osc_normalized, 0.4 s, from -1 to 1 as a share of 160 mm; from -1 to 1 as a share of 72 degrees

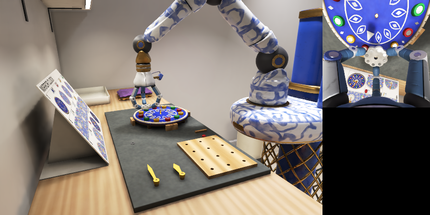R 529 -184 918, 1 0 -100, 11 99 0, 52, tips 0 -35 139, 30 17 137, -29 17 137. Base. Camera 741 656 1176, -30 -91 -29, -94 33 -4

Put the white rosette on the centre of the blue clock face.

[-0.382, -0.163, -0.014, 0.000, -0.003, -0.038, 0.47, 0.000, 0.000, 0.000, 0.000, 0.000, 0.000, 0.000, 0.000, 0.000, 0.000, 0.000, 0.000]
